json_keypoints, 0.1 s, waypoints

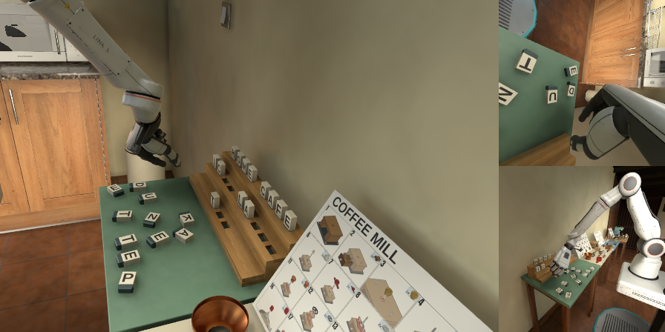R 596 251 105, 64 18 -75, -59 74 -33, 20, tips 21 37 177, 22 96 178, 9 61 105, -14 57 94, -30 55 85. Base. Camera 424 -747 620, 36 81 -46, 93 -36 8
{"arm": {"points": [518.9, 229.1, 195.1, 607.5, 235.7, 112.0, 584.1, 265.4, 99.0], "thumb": [21.3, 37.4, 177.0], "index": [21.8, 95.9, 178.2], "middle": [9.1, 61.4, 105.0], "ring": [-14.0, 57.1, 93.7], "little": [-29.9, 55.3, 84.6]}, "base": [0.0, 0.0, 0.000]}

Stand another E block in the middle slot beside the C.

{"arm": {"points": [507.5, 239.7, 198.2, 591.4, 244.1, 110.0, 564.6, 271.4, 95.4], "thumb": [21.2, 37.5, 177.0], "index": [21.6, 95.3, 178.1], "middle": [9.0, 61.8, 103.8], "ring": [-14.0, 57.2, 93.1], "little": [-29.5, 55.3, 84.7]}, "base": [-0.1, -0.3, 0.001]}
